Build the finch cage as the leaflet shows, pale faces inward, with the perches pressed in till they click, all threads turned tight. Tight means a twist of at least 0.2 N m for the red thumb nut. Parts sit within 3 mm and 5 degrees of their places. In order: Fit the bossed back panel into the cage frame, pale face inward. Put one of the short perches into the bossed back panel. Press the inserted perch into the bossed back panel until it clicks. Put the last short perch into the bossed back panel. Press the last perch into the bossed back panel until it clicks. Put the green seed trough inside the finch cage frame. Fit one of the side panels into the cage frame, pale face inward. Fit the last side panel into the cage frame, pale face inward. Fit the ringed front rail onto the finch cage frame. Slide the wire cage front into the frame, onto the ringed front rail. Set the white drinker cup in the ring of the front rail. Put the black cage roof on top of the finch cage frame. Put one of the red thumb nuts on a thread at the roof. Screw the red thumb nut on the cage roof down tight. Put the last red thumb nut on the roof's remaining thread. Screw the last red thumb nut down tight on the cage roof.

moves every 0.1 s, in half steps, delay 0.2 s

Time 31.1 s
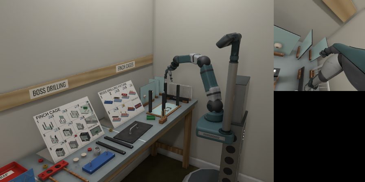C518 R573642779500600500459500591096t515488623i521606624m504606625e626581674

hold
R500498500
R500494500e500494500
R500486500e500486500
R500478500e500476500
R500472500e500470500
R500468500e500464500
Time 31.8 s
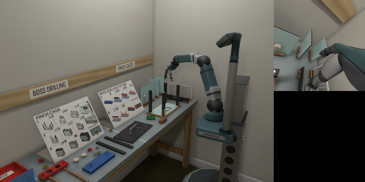C518 R573641779500600500459500591096t515488623i521606624m504606625e626580674

R500462500e500460500
R500454500e500458500
R500448500e500458500
R500448500e502458499
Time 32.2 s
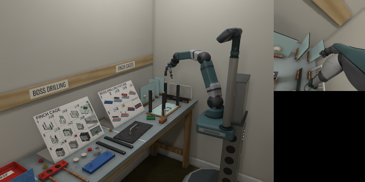C518 R573634779500600500459500591096t515488623i521606624m504606625e626573674

R500454500e500458500
R500456500e500458500
R500460500e500458500
R500460500e500458500
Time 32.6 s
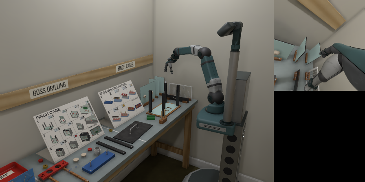C518 R573623779500600500459500591096t515488623i521606624m504606625e626564674

R500458500e500458500
R500456500e500458500
R500458500e500458500
R500458500e500458500
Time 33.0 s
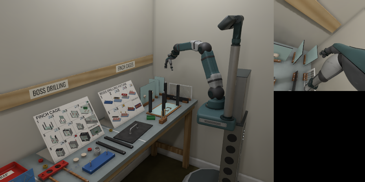C518 R573614779500600500459500591096t515488623i521606624m504606625e626555674

R500458500e500458500
R500460500e500458500
R500460500e500458500
R500458500e500458500
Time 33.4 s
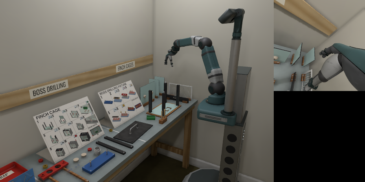C518 R573605779500600500459500591096t515488623i521606624m504606625e626546674

R500456500e500458500
R500458500e500458500
R500460500e500458500
R500458500e500458500
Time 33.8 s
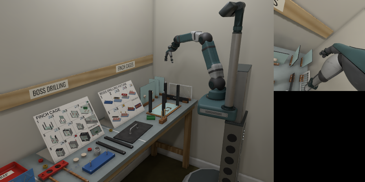C518 R573596779500600500459500591096t515488623i521606624m504606625e626537674

R500456500e500458500
R500458500e500458500
R500460500e500458500
R500460500e500458500
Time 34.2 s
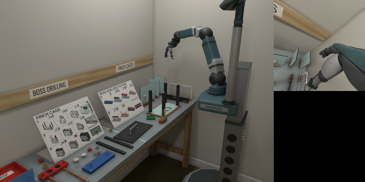C518 R573587779500600500459500591096t515488623i521606624m504606625e626528674

R500460500e500458500
R500458500e500458500
R500456500e500458500
R500456500e500458500
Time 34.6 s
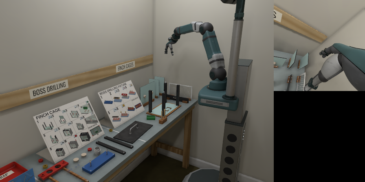C518 R573578779500600500459500591096t515488623i521606624m504606625e626519674

R500458500e500458500
R500458500e500458500
R500458500e500458500
R500458500e500458500
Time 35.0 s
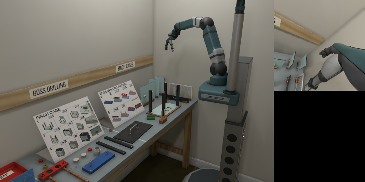C518 R573569779500600500459500591096t515488623i521606624m504606625e626510674

R500460500e500458500
R500460500e500458500
R500458500e500458500
R500456500e500458500
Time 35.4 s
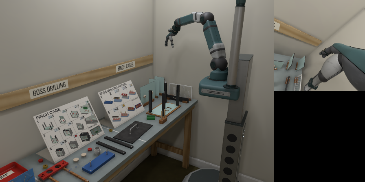C518 R573560779500600500459500591096t515488623i521606624m504606625e626501674

R500460500e500458500
R500466500e500458500
R500474500e500462500
R500480500e500474500
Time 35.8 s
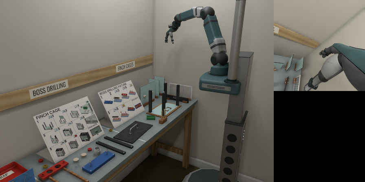C518 R573552779500600500459500591096t515488623i521606624m504606625e626492674

R500488500e500486500
hold
hold
hold
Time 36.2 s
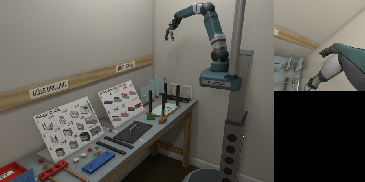C518 R573547779500600500459500591096t515488623i521606624m504606625e625487674

B496500504
B486500517
B471499535
R504494492 B458498552
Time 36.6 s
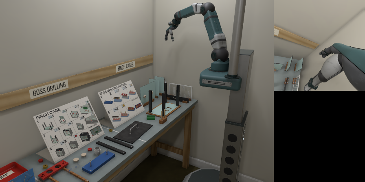C518 R573548778500600500458500591096t515488623i521606624m504606625e626486674

R506494491 B448497562
B445497565
R501500502 B448497562
B455498554
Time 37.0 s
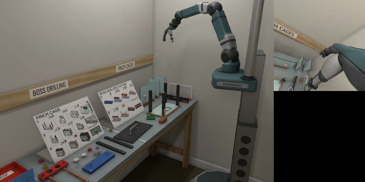C518 R567547754500600500444500583096t515488623i521606624m504606625e634486662

B466498540
R496502502 B481499523
R497502503 B497500511
R494504507 B511500513
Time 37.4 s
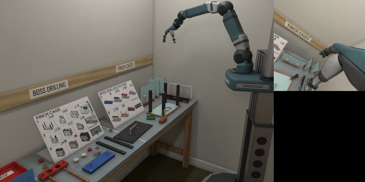C518 R567547732499600500433500574096t515488623i521606624m504606625e647486650

B523500529
R493502498 B533501546
B541502560
R497500497 B547503569
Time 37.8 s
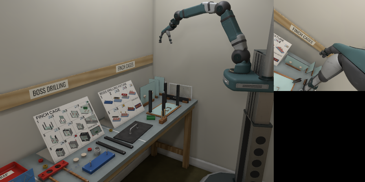C518 R554547727500600500429500570096t515488623i521606624m504606625e643486648

R498500499 B551503573
R498500498 B552503573
B551503571
B546503565
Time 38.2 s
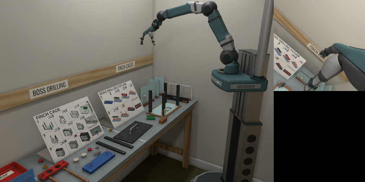C518 R515547701500600500416500555096t515488623i521606624m504606625e619486642

B539502554
R504498500 B529501540
R506498502 B518501525
R506498504 B507501511
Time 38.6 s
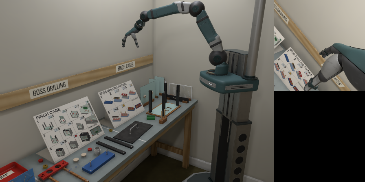C518 R484548671500600500408500539096t515488623i521606624m504606625e596486631

R506498505
hold
hold
hold
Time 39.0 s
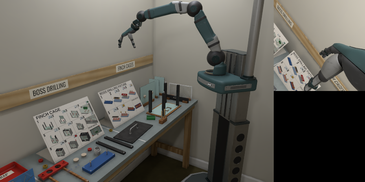C518 R480547666500600500407500536096t515488623i521606624m504606625e590486627

R498500498
hold
hold
hold
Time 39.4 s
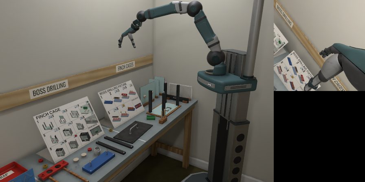C518 R480547666500600500407500536096t515488623i521606624m504606625e591486628

R500504504t500501500i500499500m500499500
R510522523502502498500t500512501i500488501m500488500
R519546546502504496500t500511501i500486501
R524562565505504494500t500514501i500487500m500488500
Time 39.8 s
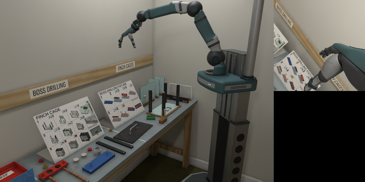C518 R480548667500600500407500536096t515489623i521604625m504605625e591486628

R526570575505504494500t500513500i500488500m500488500
R528572577505504494500t500512500i500488500m500488500
R530572577505504492500t500512500i500488500m500488500
R530572577505504494500t500511500i500488500m500488500
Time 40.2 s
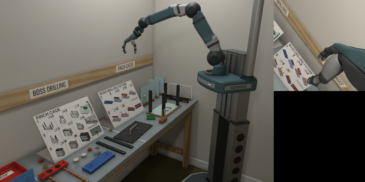C518 R485561680504600503408503539065t515507625i521586625m504588625e589488632

R530574577505506494500t500510500i500495500m500489500
R530572577503506492500t500503500i500495500m500495500
R530572579503504492500t500503500m500496500
R530572579505504494500t500501500m500499500
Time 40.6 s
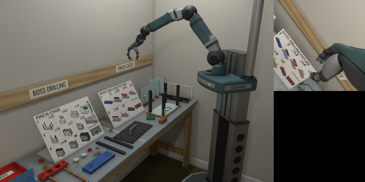C518 R492577696509599505410506543039t515519625i521574625m504574625e586492639

R530572577503504494500t501511498i500493499m500495499
R530572577503504494500t500504499i500497499m500498499
R530574577503504494500t499500500i500501500m500501500
R530572577503504494500t499496501m500502501
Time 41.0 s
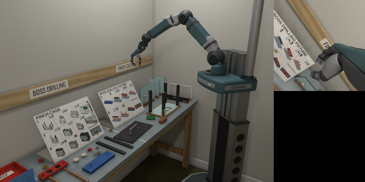C518 R498592712514599507412510546029t516525624i521568625m504570625e581499648

R530572577503504494500
R530574577503504494500
R530574577501504494500i500501500
R530572577501504494500
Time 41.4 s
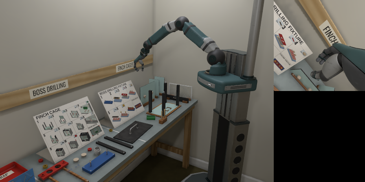C518 R504608729519598507413513548034t515522624i521571625m504572626e578509659

R530572577501504494500
R530572575502504496500
R530572575502504496500
R526562565500502496500
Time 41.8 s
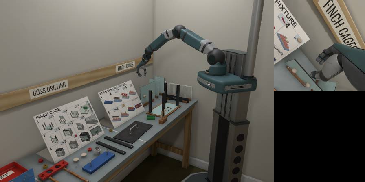C518 R510623745524597506416517551035t515522624i521572625m504572626e576523670

R519550552500502496500
R511526529
R505508509
hold
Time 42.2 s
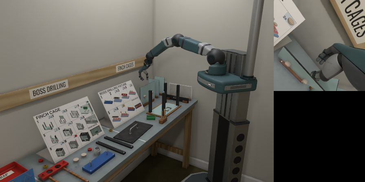C518 R515636758527596506417520553035t515522624i521572625m504572626e576541679

hold
Rt500491500i500493500m500493500
Rt500485500i500484498m500482496
Ri500484497m500482495
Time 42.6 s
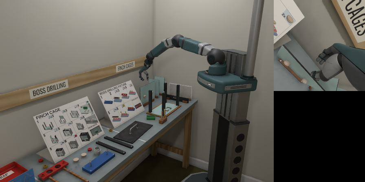C518 R515636758527596507417519553035t515522624i521571625m504572626e576541679

Ri500483496m501482493
R500500500i499487496
Rm500494497
hold
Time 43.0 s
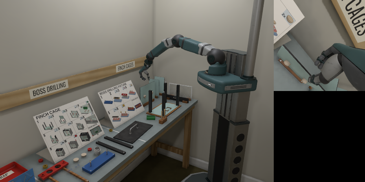C518 R515636758527596507417519553026t515507625i521549621m505548619e576541679

hold
hold
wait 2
R507520509500502500500
R514540516500504500500
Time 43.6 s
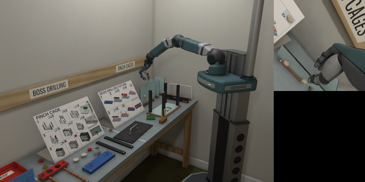C518 R515636758527596507417519553024t515507625i520545620m504546618e576541679

R515550514500504500500
R507550509
R502548502
R502546500
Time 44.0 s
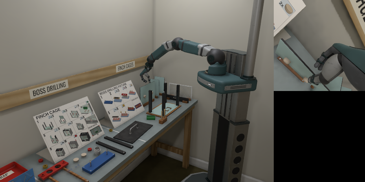C518 R518644760527596506418520554024t515507625i520545620m504546618e577547681

R506536497
R511528493
R507512495
R502504496
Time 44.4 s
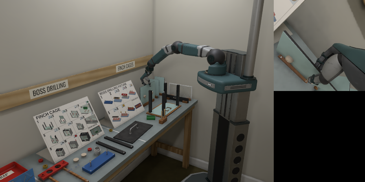C518 R519653760527596506418519554024t515507625i520545620m504546618e576553682

hold
hold
Rt500519500
Rt499522501
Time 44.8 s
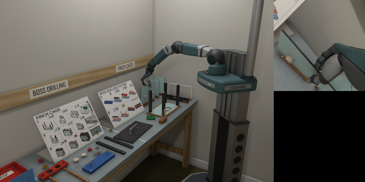C518 R519654759527596506418519555024t515507625i520545620m504546618e576553682

Rt500525499
Rt502525496
Rt504527493
Rt504529490i500497498
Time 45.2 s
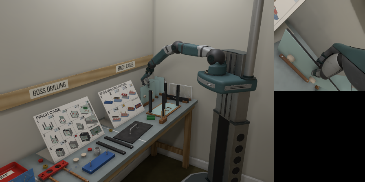C518 R519654759527596506418519554002t514529625i520546620m504546618e576553682

Rt504531487i500494496m501498499
Rt504529488i499489494m501494498
Ri498485492m500490496
Rt503528488i499486493m500487494
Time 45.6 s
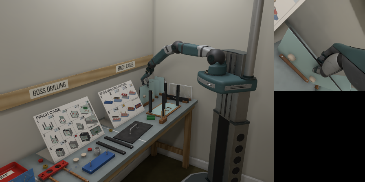C518 R519654759527596506418519554000t515536624i521551621m505551620e576553682

hold
hold
R500478500t502530488i494490495m499497497
R500452500t501530487m500497495
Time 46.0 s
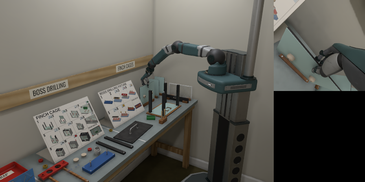C518 R519654759527596506418519555000t517534625i526548621m505548620e576553682

R500438502t500530487
R504438498t500528488m501492493
R509420495498500498500t500528488i497487493m502488491
R515400491m503486490
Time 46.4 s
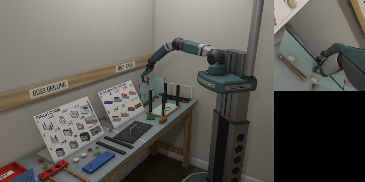C518 R519645760527596506418519555000t515536625i523551622m503551619e577547681

R519388490498500498500
R519386488498500498500
R519386488
R519386488496500498500
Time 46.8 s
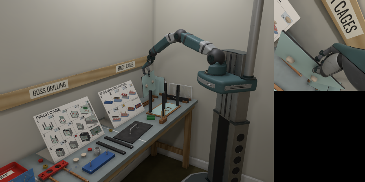C518 R523621757528596505419521554000t515535625i526549621m504551619e581527677

R524388484
R529392475498500498500
R537412452
R546436428
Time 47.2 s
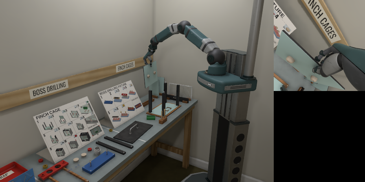C518 R527600754529596504419522554000t515535625i526549621m504550619e585516672

R551468411500502502500
R552494405
R543518416500500502500
R531528435
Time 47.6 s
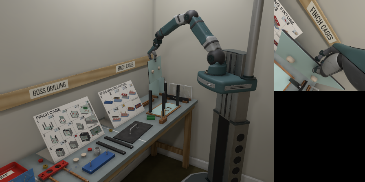C518 R537589739528596505419521555000t515535625i526549621m504550619e594499660

R516522463500500500500
R505508488500500500500
hold
hold
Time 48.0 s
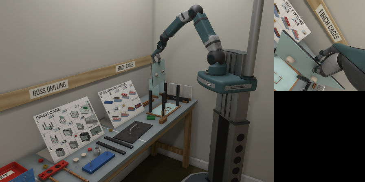C518 R542594727527596505419520555000t515535625i526549621m504550619e599491651

R491508509492508499500
R486518519488516501500
R488528517492514501500
R495532508
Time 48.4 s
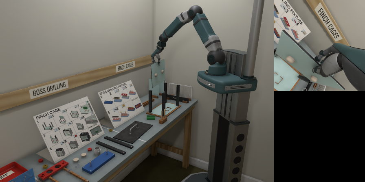C518 R541595728527596501421522557000t515535625i526549621m504550619e598492652

R500528500500500500500
R502524496
R500514500
hold
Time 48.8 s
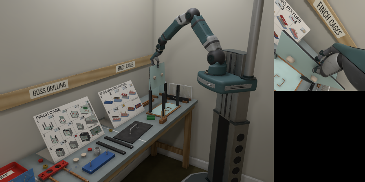C518 R540601730527596498423523560000t515535625i526549621m504550619e595496657

R500498500
hold
hold
hold
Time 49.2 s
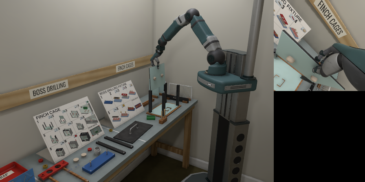C518 R540603730527596498423523560000t515535625i526549621m504550619e595497657

R509518495
R517540488498502500500
R515562489
R506574497
R502580500t503529488m501493499
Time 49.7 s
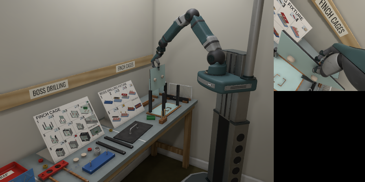C518 R542607729527596497423523560000t515535625i526549621m504550619e594497658

R500580500t502529488m501489498
R502582498m500490498
R500582500m501488495
R500584500t501529487m504485490
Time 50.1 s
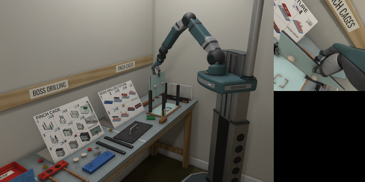C518 R543623728527596497424523560000t516534625i526549621m504550621e590504664

R502582500m504484489
R502574500t503529487m502495494
R502560502m502494493
R502542500m501492493
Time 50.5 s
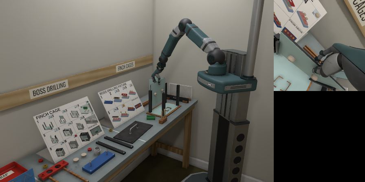C518 R543640728527596497424523560000t515534625i526548621m503550622e585514670

R500524500500500500500t501528488m500488490
R500510500m500485489
hold
hold
